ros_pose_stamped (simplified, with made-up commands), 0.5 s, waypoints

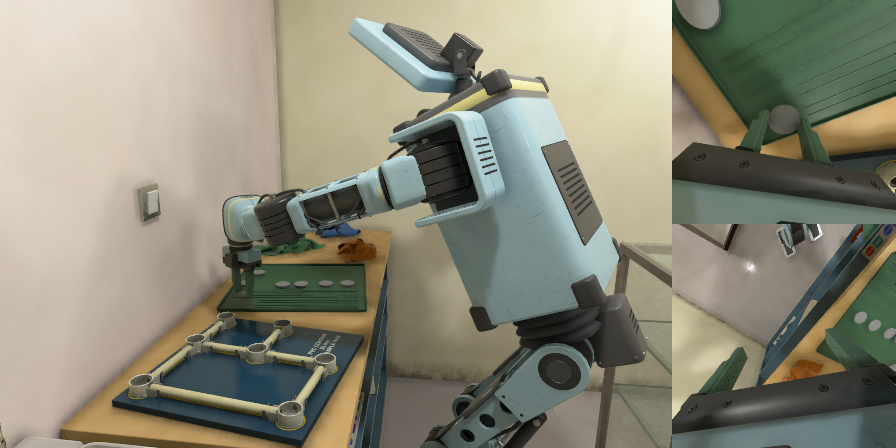R 324 -299 1006, 0 0 -100, 27 96 0, 110. L 641 203 769, -1 1 -100, -100 9 1, 42. Base. Camera -297 1074 1249, 57 -79 -23, -82 -58 -2
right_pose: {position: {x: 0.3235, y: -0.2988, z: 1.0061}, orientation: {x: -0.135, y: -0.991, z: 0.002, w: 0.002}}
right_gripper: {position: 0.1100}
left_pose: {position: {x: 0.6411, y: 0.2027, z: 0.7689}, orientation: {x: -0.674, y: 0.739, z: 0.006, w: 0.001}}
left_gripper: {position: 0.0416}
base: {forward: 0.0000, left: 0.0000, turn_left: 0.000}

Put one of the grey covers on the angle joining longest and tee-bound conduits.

right_pose: {position: {x: 0.3233, y: -0.2986, z: 1.0063}, orientation: {x: -0.135, y: -0.991, z: 0.002, w: 0.002}}
left_pose: {position: {x: 0.6069, y: 0.2904, z: 0.8064}, orientation: {x: -0.674, y: 0.739, z: 0.005, w: 0.000}}
left_gripper: {position: 0.0303}
